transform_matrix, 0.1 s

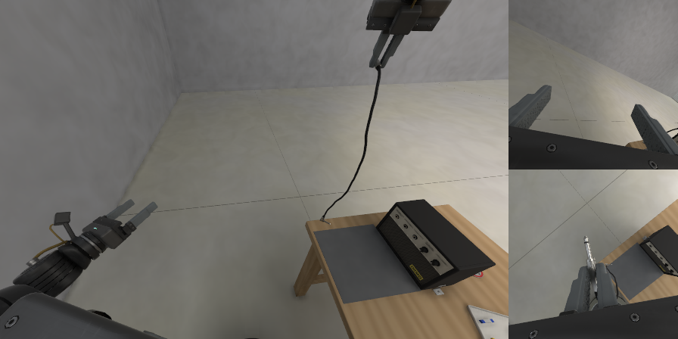R 673 -145 689, 42 -3 -91, -9 -100 -1, 10. L 371 426 347, 98 -17 -7, -13 -93 34, 110. Base. Camera 138 19 765, 74 19 -65, 24 -97 0
right matrix: 0.904 -0.090 0.418 0.673 -0.084 -0.996 -0.032 -0.145 0.419 -0.007 -0.908 0.689; gripper: 0.010
left matrix: 0.124 -0.132 0.983 0.371 0.320 -0.933 -0.165 0.426 0.939 0.336 -0.074 0.347; gripper: 0.110
base: 0.000 0.000 0.000

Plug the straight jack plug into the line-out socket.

right matrix: 0.903 -0.090 0.421 0.667 -0.084 -0.996 -0.034 -0.142 0.422 -0.004 -0.907 0.691; gripper: 0.000
left matrix: 0.121 -0.133 0.984 0.366 0.321 -0.932 -0.165 0.427 0.939 0.336 -0.070 0.348
base: 0.005 0.000 -0.004
